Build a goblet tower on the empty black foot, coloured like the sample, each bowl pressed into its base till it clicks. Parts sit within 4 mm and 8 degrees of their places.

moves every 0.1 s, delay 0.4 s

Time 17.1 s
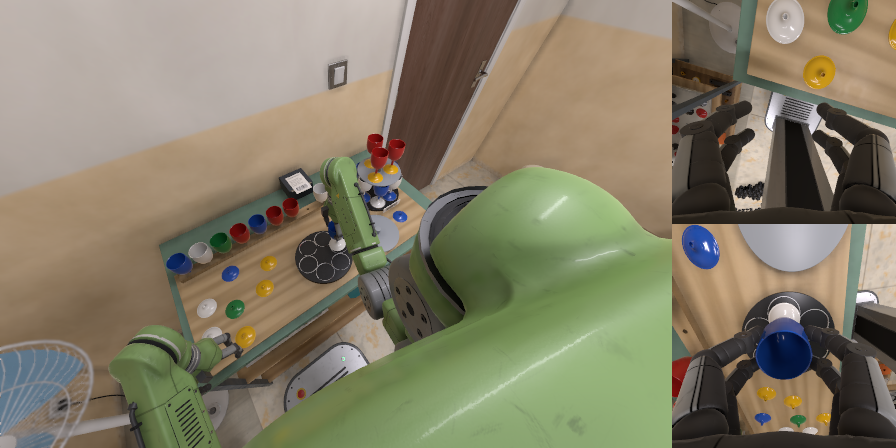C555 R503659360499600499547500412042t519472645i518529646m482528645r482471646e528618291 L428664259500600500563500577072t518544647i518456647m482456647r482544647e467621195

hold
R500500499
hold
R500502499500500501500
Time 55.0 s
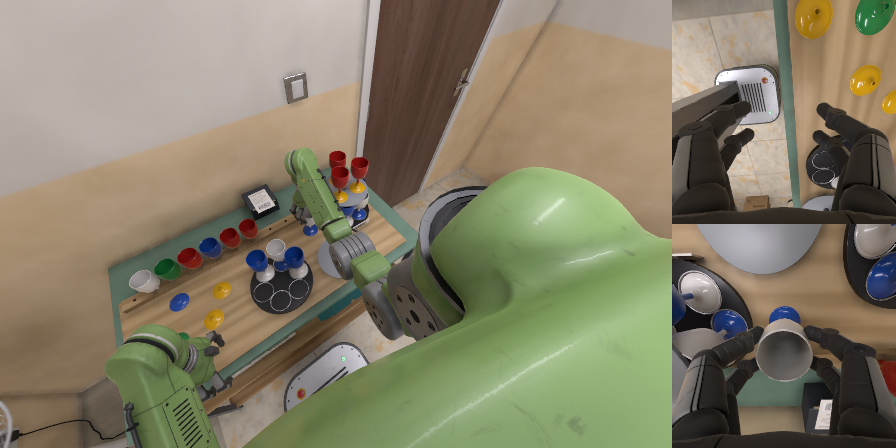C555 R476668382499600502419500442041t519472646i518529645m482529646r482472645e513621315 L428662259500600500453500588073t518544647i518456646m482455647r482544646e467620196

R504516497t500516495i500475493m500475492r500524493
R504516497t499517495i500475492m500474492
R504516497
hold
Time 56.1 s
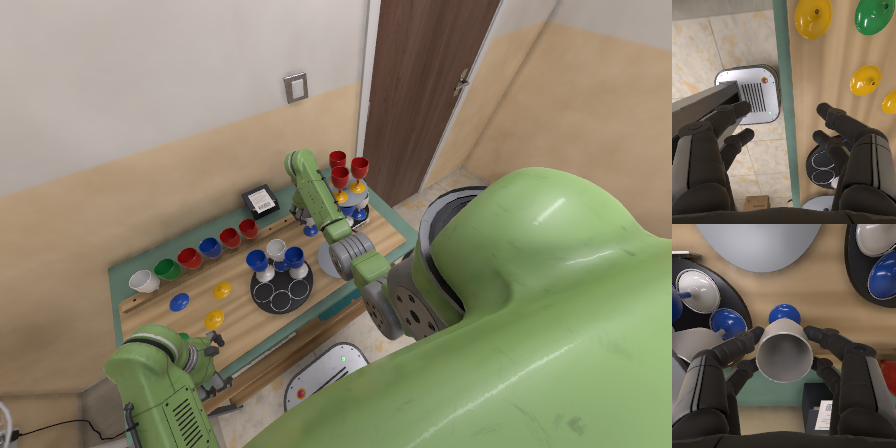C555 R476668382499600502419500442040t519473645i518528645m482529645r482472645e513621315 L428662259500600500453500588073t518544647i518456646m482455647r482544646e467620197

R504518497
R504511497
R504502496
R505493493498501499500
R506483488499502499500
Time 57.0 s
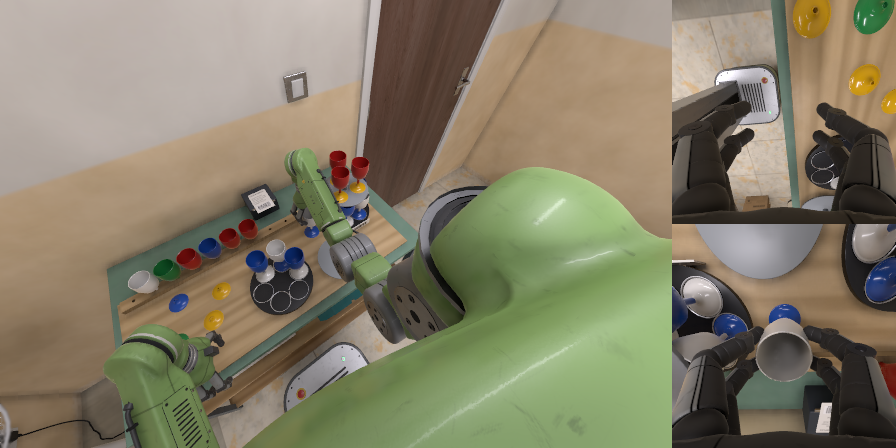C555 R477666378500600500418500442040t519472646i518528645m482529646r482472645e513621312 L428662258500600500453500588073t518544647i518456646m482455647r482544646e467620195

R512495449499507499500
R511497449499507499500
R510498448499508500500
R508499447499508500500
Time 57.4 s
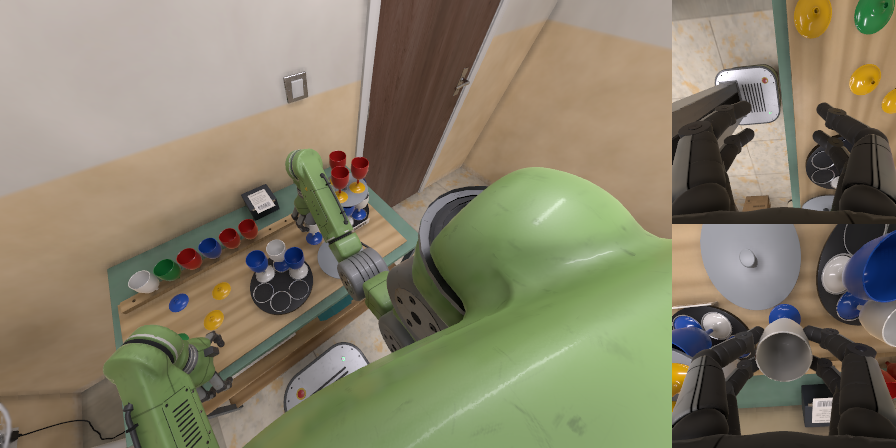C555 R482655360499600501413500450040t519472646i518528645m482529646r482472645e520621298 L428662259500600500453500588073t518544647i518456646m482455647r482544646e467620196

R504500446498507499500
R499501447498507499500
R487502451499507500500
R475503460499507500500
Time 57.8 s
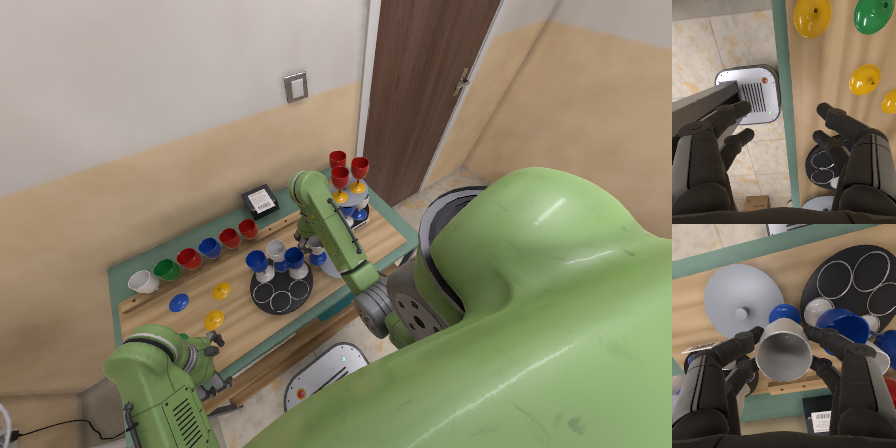C555 R487654337499600501408500461040t519472646i518528645m482529646r482472645e530621279 L428662259500600500453500588073t518544647i518456646m482455647r482544646e467620195

R466504479499507500500
R462504497499506500500
R471507504499504501500
R484510504499502501500
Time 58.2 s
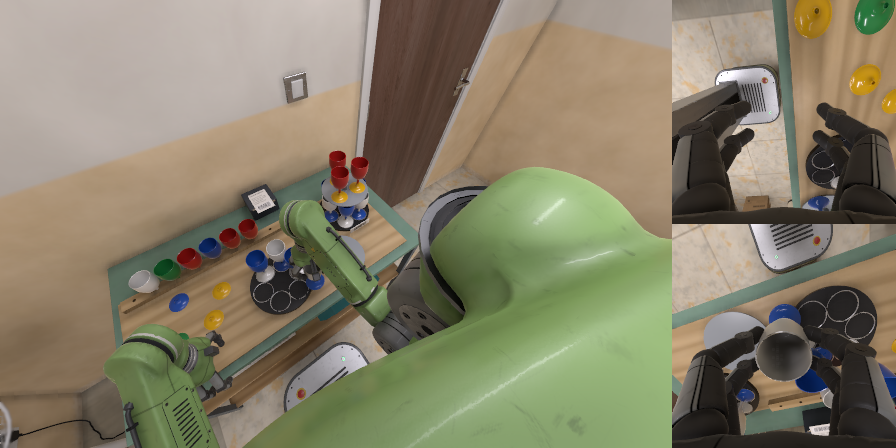C555 R483655319500600501405500469040t519472646i518528645m482529646r482472645e536620271 L428662259500600500453500588073t518544647i518456646m482455647r482544646e466620196

R494509502
R500507500
hold
hold
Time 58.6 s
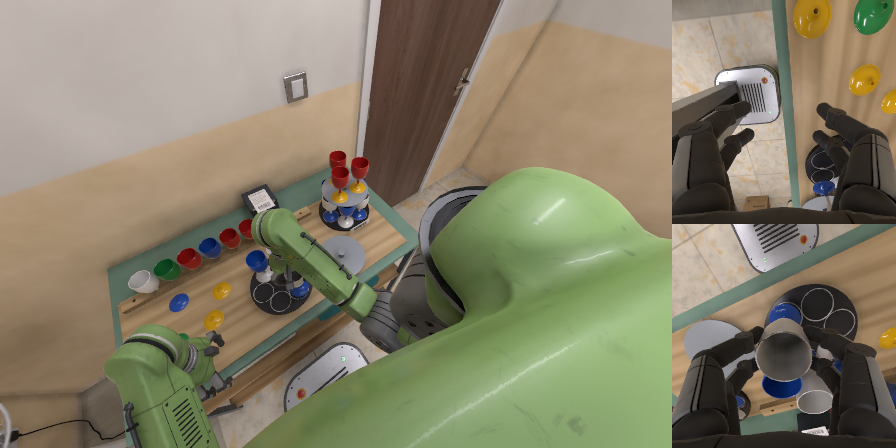C555 R470658316501600500403501477040t519472646i518528645m482529646r482472645e529623276 L428662259500600500453500588073t518544647i518456646m482455647r482544646e467620195

hold
hold
hold
R500505498502500499500
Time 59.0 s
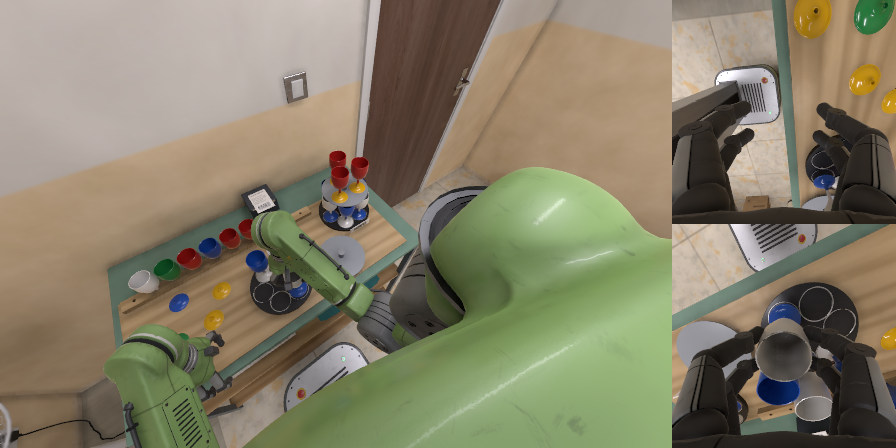C555 R469660317500600500403500477040t519472646i518528645m482529646r482472645e529625276 L428662259500600500453500588073t518544647i518456646m482455647r482544646e466620196

R501510498503500499500
R501510498
R500507499e502502499
R500506500e502499499
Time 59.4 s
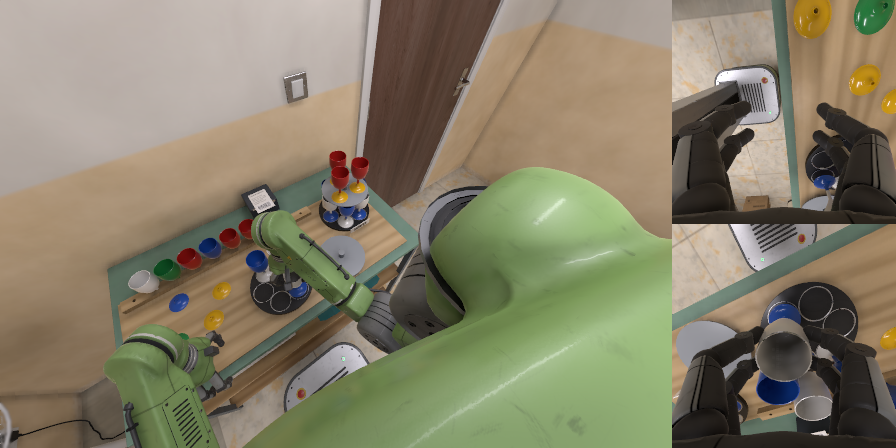C555 R469661317501600501403501477040t519472646i518528645m482529646r482472645e529625276 L428662259500600500453500588073t518544647i518456646m482455647r482544646e467620195

R501506500e502501499
R501504499r500525492e501502499
Re501501499
hold
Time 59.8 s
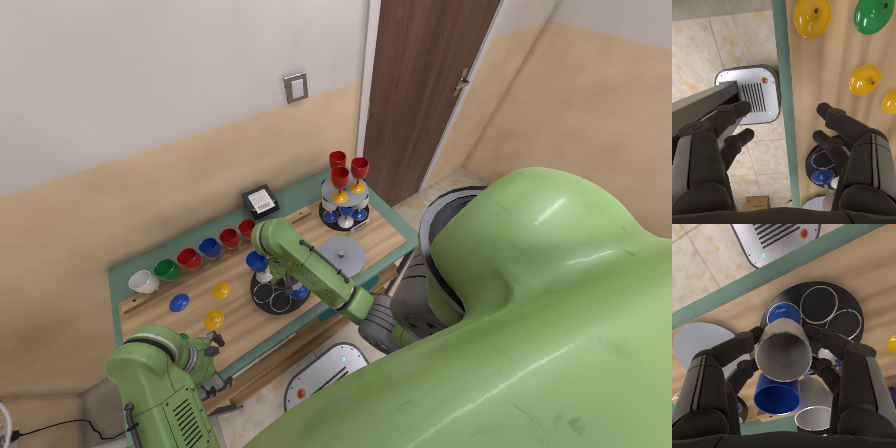C555 R469665316501600502403502477040t519472646i518528645m482529646r482472645e530628276 L428662259500600500453500588073t518544647i518456646m482455647r482544646e467621196

hold
R501502499t500513497i500481496m500481495r500519495
R501501499t500504499i500493499m500493499r500507499
Rt500499500i500501500m500501500r500499500
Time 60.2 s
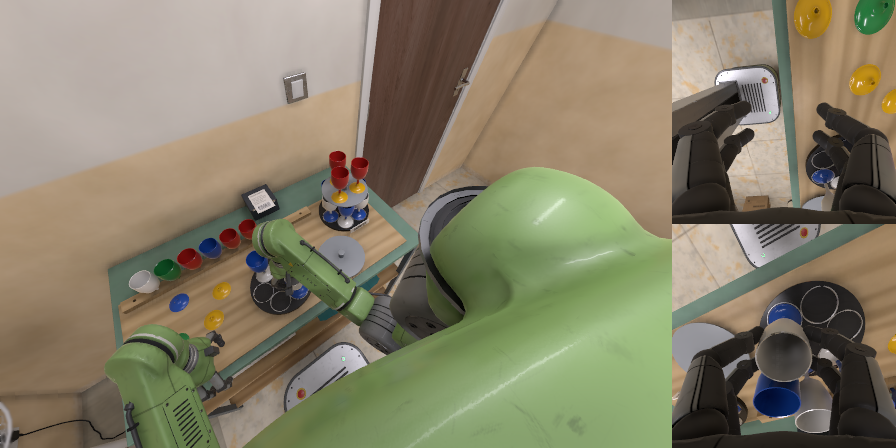C555 R469665317501600503403501477040t519472646i518528645m482529646r482472645e530628276 L428662259500600500453500588073t518544647i518456646m482455647r482544646e467620196

Rt500499500m500501500r500499500
R501501499t500499500i500501500m500501500r500499500
R501499499t500498500i500501500m500501500r500499500 L500500500
R501492500499501500500t499494500i500505500m500505500r500495500 L497500503
R501483500498500501500t499487500i500513500m500512500r500488500 L491499508500499501500
R504472499498500501500t499487500i500515501m500514500r500486500 L479499519500496501500
R510467497t500492500i500509501m500509500r500491501 L468499529500495500500
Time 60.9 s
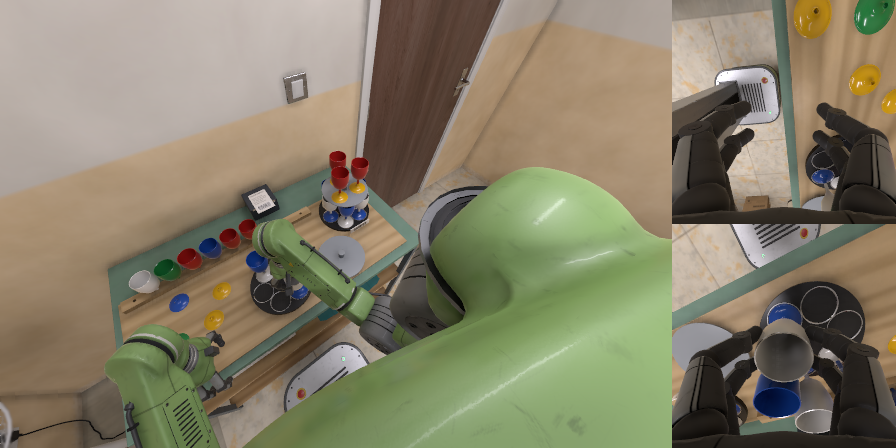C555 R469665316501600502403501477046t519469646i518531645m482532646r482468646e530627275 L428662259500600500453500588073t518544647i518456646m482455647r482544646e467620196

R523476495r500497501 L462499535500495500500
R536489492m500500501 L459499537501494500500
R546500492 L458499537501493501500e469497542
R550508492m500499500 L458498535501493501500
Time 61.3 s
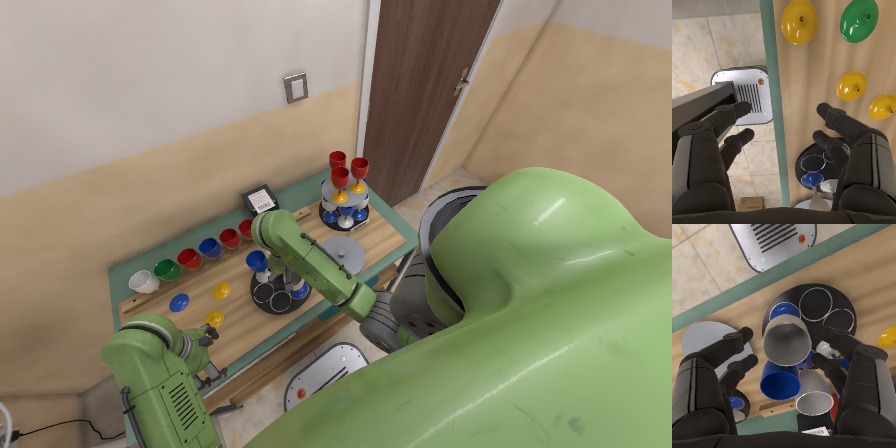C555 R471654316500600500403500477073t518456646i518545646m482544646r482456646e531620275 L419662267500600500449500586073t518544647i518456646m482455647r482544646e461621206

R549517492e528505468 L457498535501494501500
R543524494 L456499534501494501500
R530523496 L455499533501494501500
R516517497 L454498533501494501500
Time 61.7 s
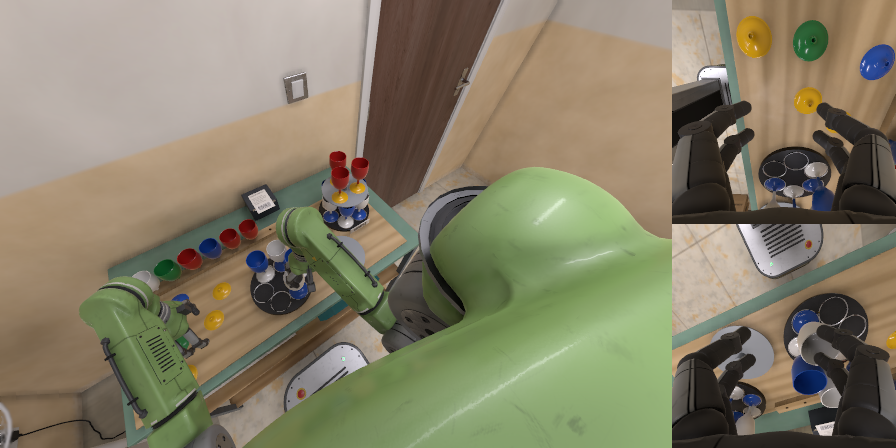C555 R487652313499600500403499477073t518456646i518545646m482545647r482456647e540618268 L403663281501600499442501581073t518544647i518456646m482456647r482544646e451621220

R506510498 L453499531501494501500
L452499530501493502500
L452499528501493502500
L452498526501494501500
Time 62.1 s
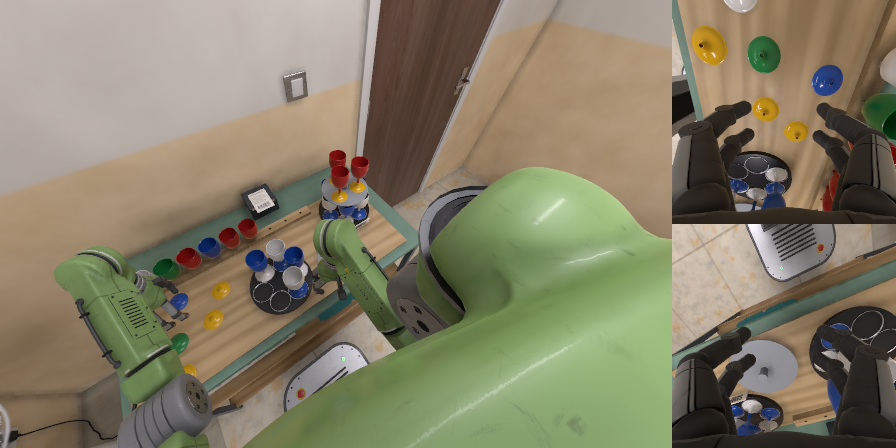C555 R503661311499600500403500477073t518456646i518545646m482544646r482456647e550621254 L381661297501600499434501575073t518544647i518456646m482456647r482544646e431616242

L452498523501494501500
L456499520502495502500
L469500513502496502500
R502500499 L483501507
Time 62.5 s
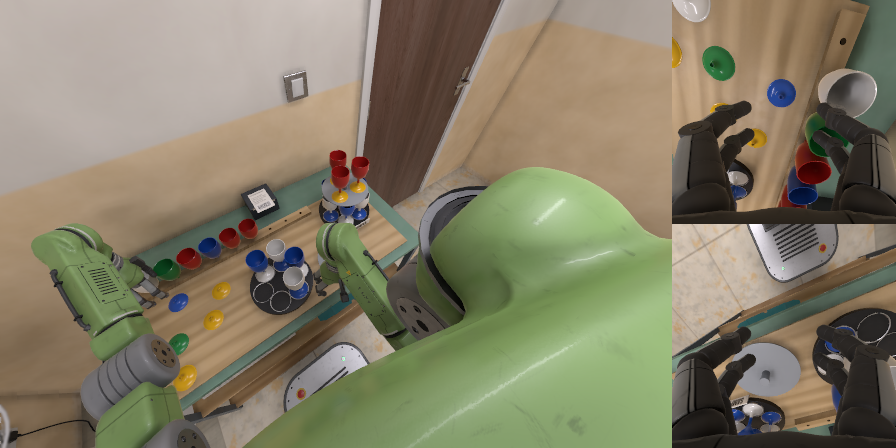C555 R503661311500600500403500477073t518456646i518545646m482544646r482456647e551621254 L363661308501600499427502569073t518544647i518456646m482456647r482544646e418611252

L494503503501499501500
L500503500
L501501499
hold
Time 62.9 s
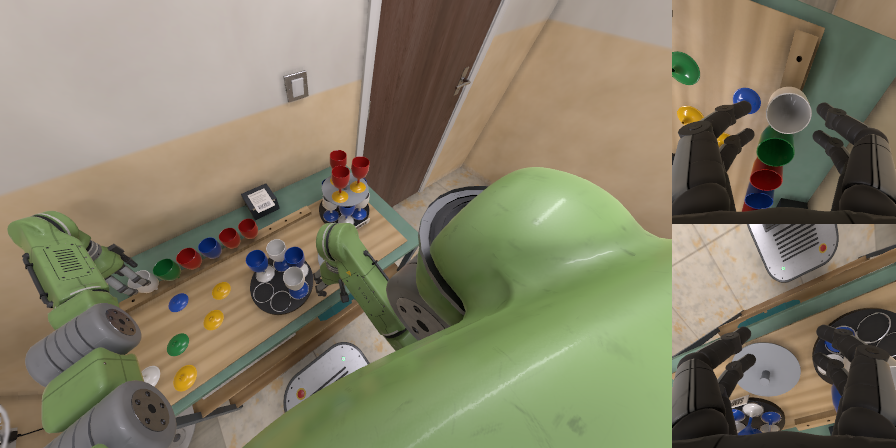C555 R504661311500600500403500477073t518456646i518545646m482544646r482456647e551621253 L346661316500600499423501564073t518544647i518456646m482456647r482544646e403598263

hold
hold
hold
hold
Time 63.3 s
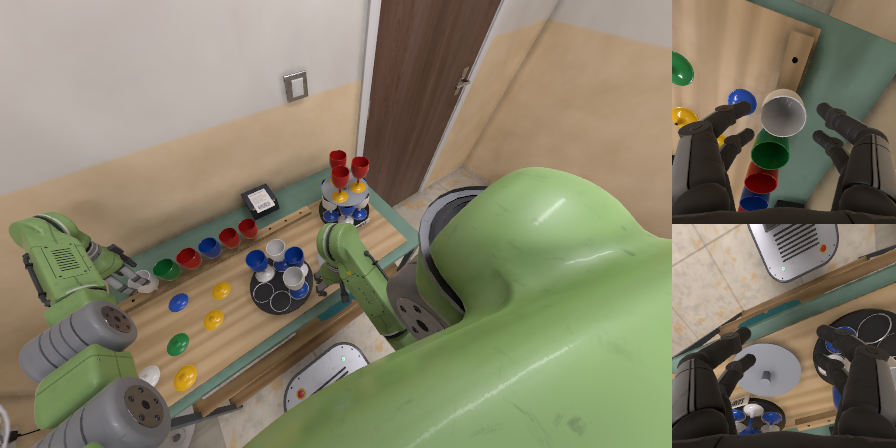C555 R504662311500600500403500477073t518456646i518545646m482544646r482456647e551621253 L346662316500600500423500563073t518544647i518456646m482456647r482544646e402598263

L502499500
hold
L502499500
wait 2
L502505498t500498500i500503501m500503500r500497501
L502512498t500495500i500505501m500505500r500495501
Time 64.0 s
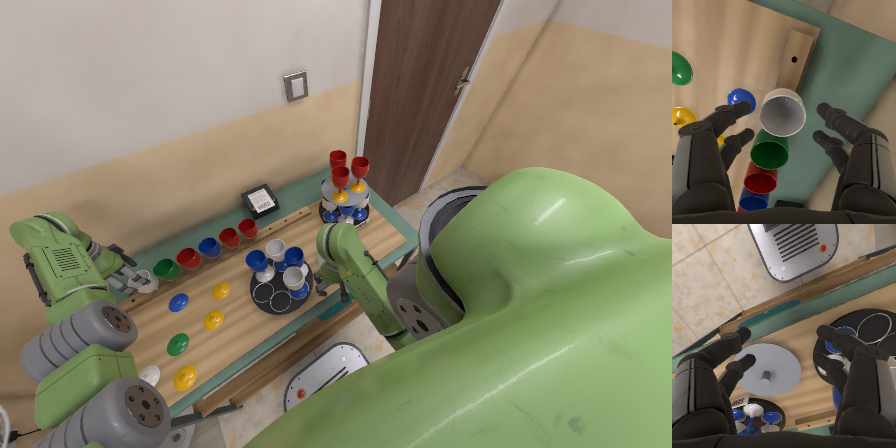C555 R504662311500600500403500477073t518456646i518545646m482544646r482456647e551621253 L346662316500600500423500563073t518544647i518456646m482456647r482544646e403598263

L502514499r500495501
L501512499t500495500i500505500m500505500r500495500
L501509499t500495500i500505500m500505500r500495500
L501505499t500495500i500505500m500505500r500495500
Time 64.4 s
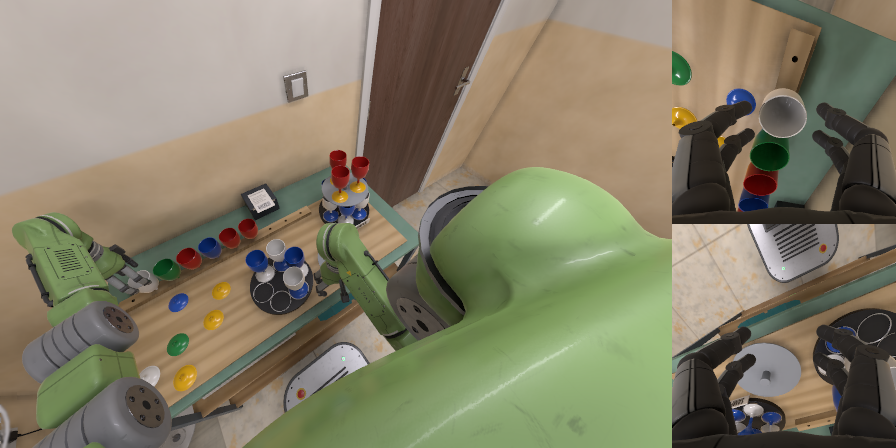C555 R504662311500600500403500477073t518456646i518545646m482544646r482456647e551621253 L346665316500600500423500563069t518542647i518458647m482458647r482542647e403599263

L501502499t500495500i500505500m500505500r500495500
Lt500495500i500505500m500505500r500495500
Lt500495500i500506500m500505500r500495500
Lt500494500i500506500m500505500r500495500
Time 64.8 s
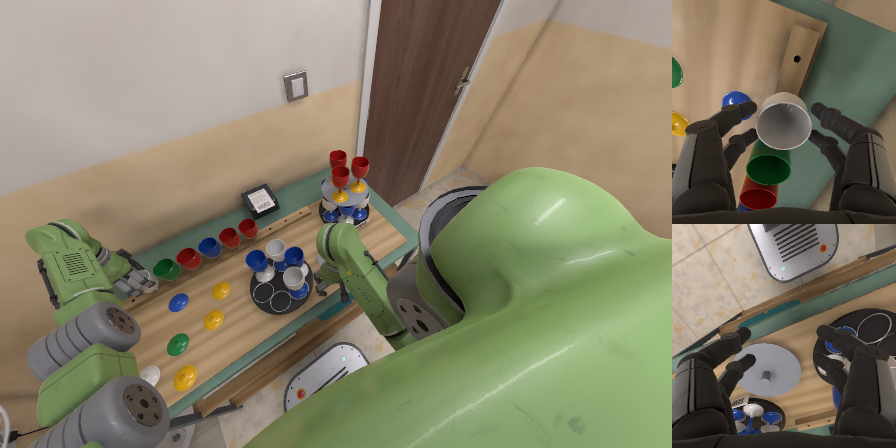C555 R504662311500600500403500477073t518456646i518545646m482544646r482456647e551621253 L346669316500600500423500563057t518536647i518463647m482463647r482537647e403600263

L501498499t500499500i500501500m500501500r500499500
L501492499t500494498i500509498m500509498r500491498
L501484499t500488496i500518495m500518495r500483495
L502474497500499500500t500483495i500524493m500524493r500477493
L504468494500497500500t500485496
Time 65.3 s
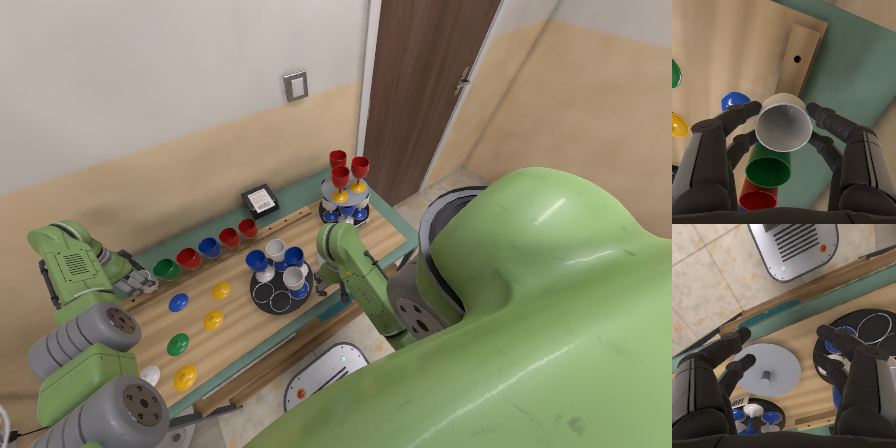C555 R504662311500600500403500477073t518456646i518545646m482544646r482456647e551621253 L346670316500600500423500563048t518531647i518468647m482467647r482532647e403600263

L511473486500492500500i500521494m500521494
L520483479500487500500
L529496478499484500500
L534504482499483499500
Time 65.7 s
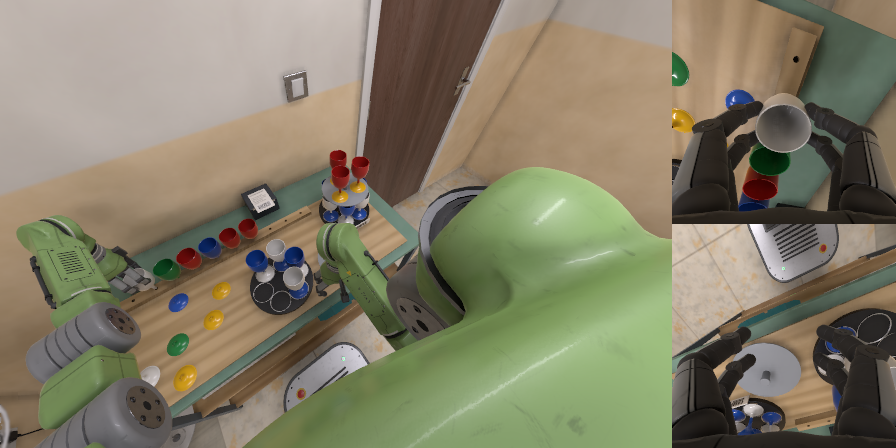C555 R504662311500600500403500477073t518456646i518545646m482544646r482456647e551621253 L347662315500600500422500562042t518529646i518470646m482470646r482530646e404599262

L535509487499484499500
L532510493500486499500
L521509498500491499500
L511506500499496499500
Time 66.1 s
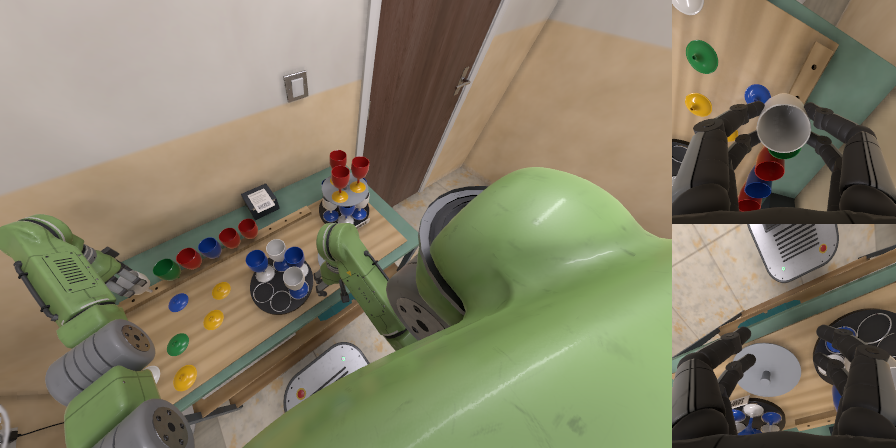C555 R504661311500600500403500477073t518456646i518545646m482544646r482456647e551621254 L356656308499600500411499546041t518528646i518471646m482471646r482529646e413608254

L505505500
L502504499
hold
hold
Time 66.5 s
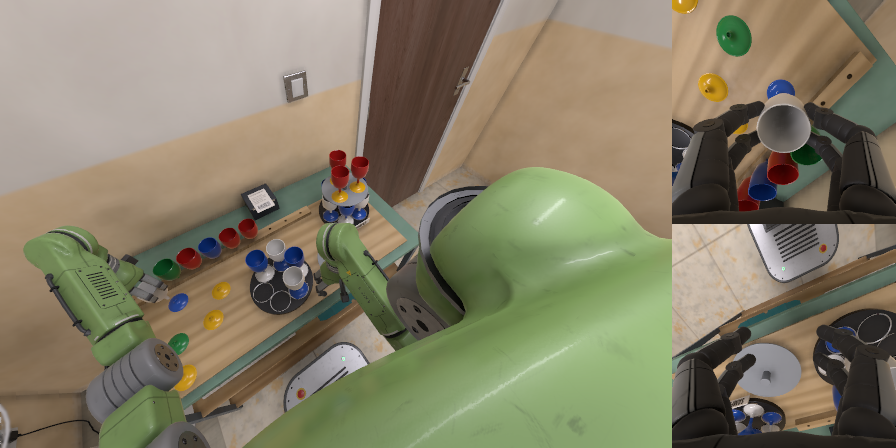C555 R503662311500600500403500477073t518456646i518545646m482544646r482456647e550621254 L366660305499600501405499530041t518528646i518471646m482471646r482529646e419614251

hold
L500503499
L500505499
L500505499
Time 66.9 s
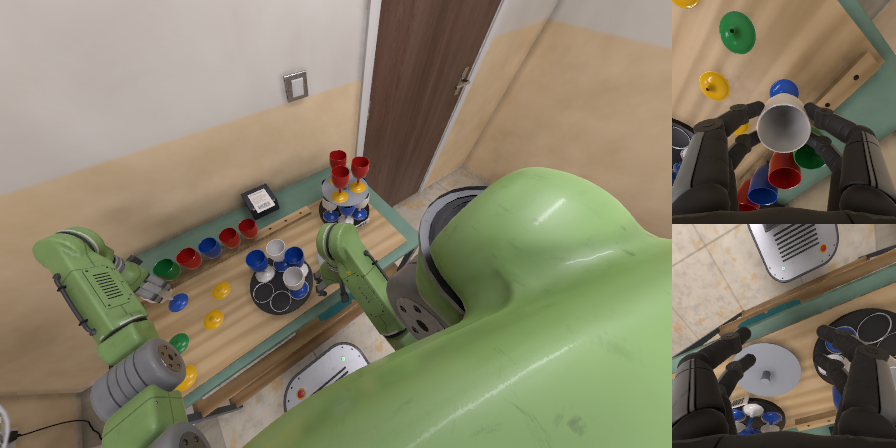C555 R504662311500600500403500477073t518456646i518545646m482544646r482456647e551621254 L367661305500600500404500529041t518528646i518471646m482471646r482529646e420614251

L500504499
L501505499
L501505500
L501503500
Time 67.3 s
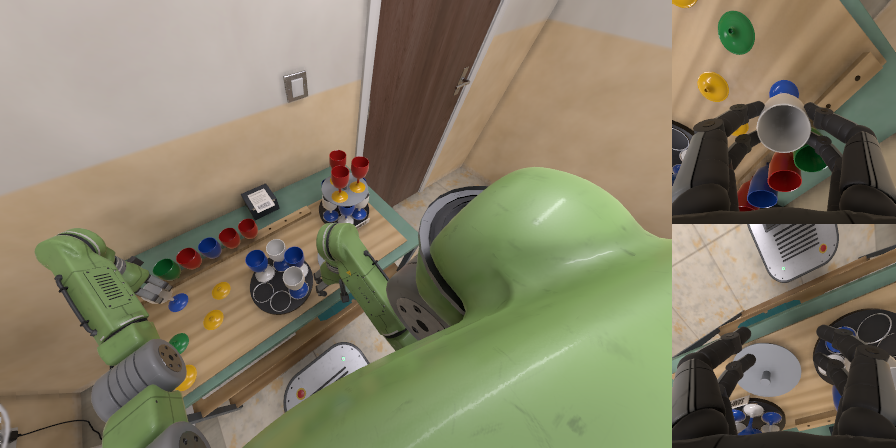C555 R503662311500600500403500477073t518456646i518545646m482544646r482456647e550621254 L367663305500600500404500529041t518528646i518471646m482471646r482529646e420615251

hold
hold
L501506499
L501511499
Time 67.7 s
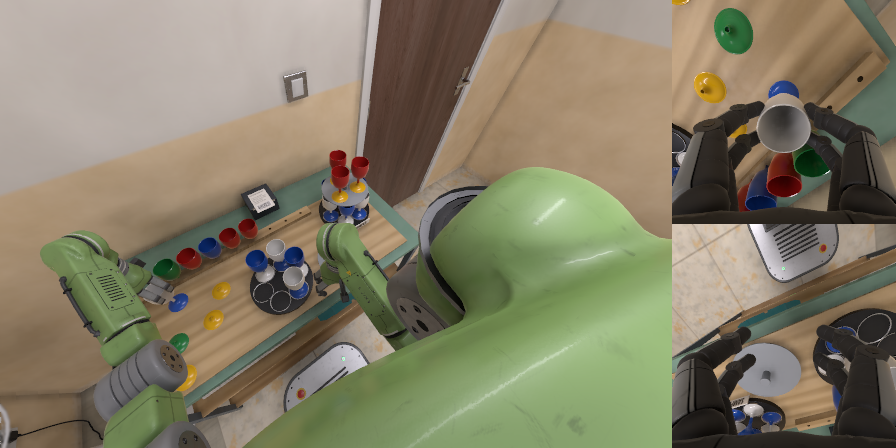C555 R503662311500600500403500477073t518456646i518545646m482544646r482456647e550621254 L367665305500600500404500529041t518528646i518471646m482471646r482529646e420616251

L501515498500499500500
L501518498
L501518498
hold
